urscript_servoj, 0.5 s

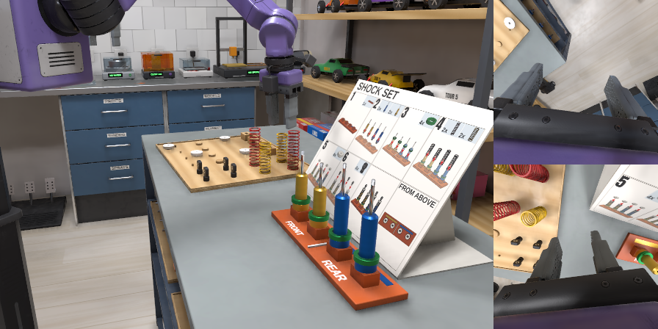R joints 125 -2 -55 114 84 -56 118, 356 -531 990, 8 -3 -100, -31 -95 0, 45. L joints 155 13 23 102 -4 -72 49, 490 165 1153, 0 0 -100, 0 100 0, 94. Torso joints 837. Base. Camera -593 -950 1220, 83 45 -31, 48 -88 0
servoj([2.1879, -0.0277, -0.9557, 1.9911, 1.4740, -0.9723, 2.0514]) # right
rq_move(132) # right
servoj([2.7064, 0.2316, 0.4017, 1.7764, -0.0701, -1.2589, 0.8477]) # left
rq_move(0) # left
set_torso([0.837])
set_base([0.000, 0.000, 0.0000])

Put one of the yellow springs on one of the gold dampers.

servoj([2.0815, -0.1710, -0.7888, 1.8807, 1.4325, -0.9693, 2.2195]) # right
servoj([2.7064, 0.2305, 0.4029, 1.7755, -0.0688, -1.2598, 0.8489]) # left
set_base([0.000, 0.000, 0.0003])
